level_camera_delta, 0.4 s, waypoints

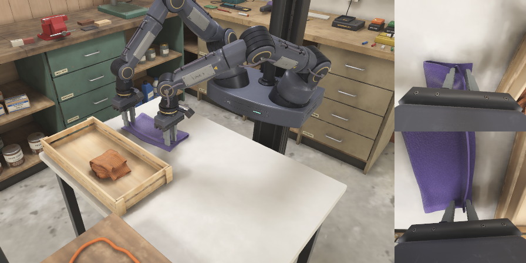R -271 699 1091, 0 100 0, -60 0 -80, 25. L -96 698 961, 0 100 0, -60 0 -80, 25. Base. Camera 1528, 0 57 82, 100 0 0

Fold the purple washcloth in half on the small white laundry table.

R500456500500500500518 L501456501500500500518 B500500500
